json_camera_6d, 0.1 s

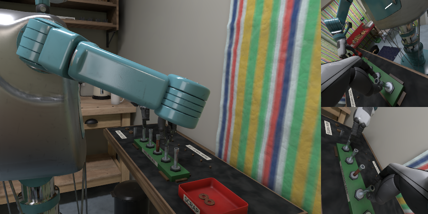R 24 120 892, -4 98 19, 54 -14 83, 13, tips 15 27 124, 15 67 125, 7 44 69. L -73 74 1090, -4 97 22, -13 -22 97, 9, tips 15 -30 124, 15 -65 125, 7 -45 63. Base. Camera 422, 4 -98 -21
{"right": {"position": [0.024, 0.120, 0.892], "rotation": [-0.842, -0.134, 0.522, 0.538, -0.145, 0.831], "gripper": 0.013, "thumb": [0.015, 0.027, 0.124], "index": [0.015, 0.067, 0.125], "middle": [0.007, 0.044, 0.069]}, "left": {"position": [-0.073, 0.074, 1.090], "rotation": [-0.991, -0.014, -0.134, -0.128, -0.224, 0.966], "gripper": 0.009, "thumb": [0.015, -0.030, 0.124], "index": [0.015, -0.065, 0.125], "middle": [0.007, -0.045, 0.063]}, "base": [0.000, 0.000, 0.000]}

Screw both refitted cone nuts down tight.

{"right": {"position": [0.024, 0.119, 0.892], "rotation": [-0.986, -0.066, 0.152, 0.162, -0.197, 0.967], "gripper": 0.013, "thumb": [0.015, 0.027, 0.124], "index": [0.015, 0.067, 0.125], "middle": [0.006, 0.044, 0.072]}, "left": {"position": [-0.073, 0.074, 1.090], "rotation": [-0.856, 0.073, -0.513, -0.516, -0.201, 0.833], "gripper": 0.010, "thumb": [0.015, -0.029, 0.124], "index": [0.015, -0.064, 0.125], "middle": [0.007, -0.044, 0.066]}, "base": [0.000, 0.000, 0.000]}
